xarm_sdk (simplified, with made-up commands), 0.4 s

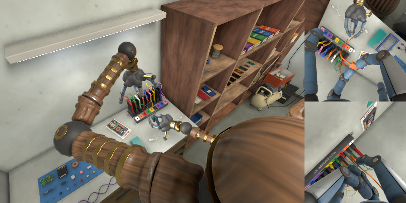R 667 14 118, 88 35 -33, 33 6 94, 0, tips 0 33 117, 18 0 179, 1 -8 151, -17 0 179. L 689 83 420, -2 -10 -99, -99 16 0, 10, tips 0 15 161, 116 0 177, 0 -15 161, -119 0 176. Base. Camera 138 368 1020, 55 -38 -74, -59 -81 -3
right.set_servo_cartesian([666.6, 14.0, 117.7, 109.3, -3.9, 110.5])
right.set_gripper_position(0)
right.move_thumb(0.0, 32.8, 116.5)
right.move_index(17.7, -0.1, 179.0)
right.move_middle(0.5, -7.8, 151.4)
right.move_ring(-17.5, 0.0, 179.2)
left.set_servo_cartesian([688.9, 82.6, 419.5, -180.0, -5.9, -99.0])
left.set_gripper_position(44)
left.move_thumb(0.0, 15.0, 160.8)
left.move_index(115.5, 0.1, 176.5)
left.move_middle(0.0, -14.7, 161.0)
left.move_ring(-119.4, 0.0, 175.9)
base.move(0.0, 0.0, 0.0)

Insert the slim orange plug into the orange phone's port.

right.set_servo_cartesian([684.2, 21.5, 110.4, 109.5, -3.8, 110.5])
right.move_thumb(0.0, 34.7, 121.7)
right.move_index(17.6, -0.1, 179.1)
right.move_middle(0.1, -20.8, 139.4)
right.move_ring(-17.8, -0.3, 179.0)
left.set_servo_cartesian([688.2, 82.9, 419.8, -180.0, -5.9, -99.0])
left.set_gripper_position(0)
left.move_thumb(0.0, 3.6, 151.4)
left.move_index(115.6, 0.1, 176.4)
left.move_middle(0.0, 4.4, 145.3)
left.move_ring(-119.5, 0.0, 175.9)
base.move(-0.1, 0.1, 0.0)
